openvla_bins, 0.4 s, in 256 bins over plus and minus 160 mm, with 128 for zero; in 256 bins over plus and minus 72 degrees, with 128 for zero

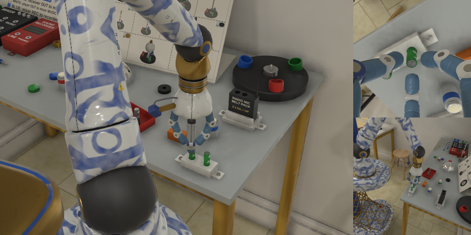R 34 56 1038, 0 81 59, 6 -59 81, 24, tips 0 -20 147, 17 10 146, -17 10 147. Base. Camera 1507, -1 -81 -59

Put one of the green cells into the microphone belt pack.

128 134 132 128 128 128 42 128 128 128 128 128 128 128 128 128 128 128 128
